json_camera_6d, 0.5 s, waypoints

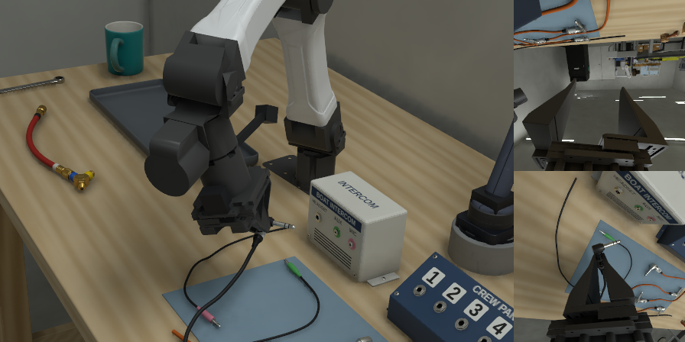R 5 69 1110, 29 83 49, 91 -9 -40, 12. L 293 195 772, -86 45 -23, 35 21 -91, 75. Camera 639, 4 -89 -45
{"right": {"position": [0.005, 0.069, 1.110], "rotation": [0.286, -0.558, 0.779, 0.914, -0.086, -0.398], "gripper": 0.012}, "left": {"position": [0.293, 0.195, 0.772], "rotation": [0.357, 0.870, 0.339, 0.354, 0.210, -0.911], "gripper": 0.075}}

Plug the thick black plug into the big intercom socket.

{"right": {"position": [0.021, 0.075, 1.126], "rotation": [-0.245, -0.377, 0.893, 0.922, -0.377, 0.094], "gripper": 0.002}, "left": {"position": [0.293, 0.195, 0.772], "rotation": [0.357, 0.870, 0.339, 0.355, 0.210, -0.911], "gripper": 0.075}}
